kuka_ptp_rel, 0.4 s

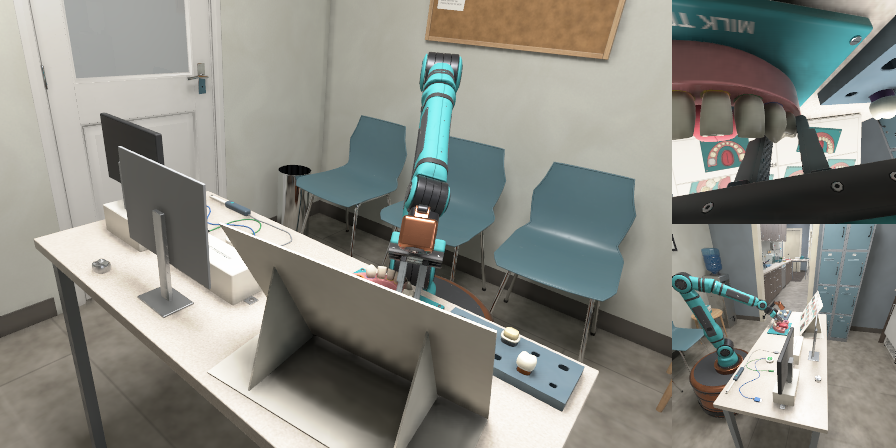R joints -18 -20 137 -13 15 15, 555 148 58, 73 18 -67, -24 97 0, 25. Base. Camera 1334 379 569, -80 -42 -42, -49 87 7

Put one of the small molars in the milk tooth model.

PTP_REL {A1 0.11, A2 0.03, A3 0.05, A4 0.16, A5 -0.12, A6 -0.21}
GRIP(36.3)
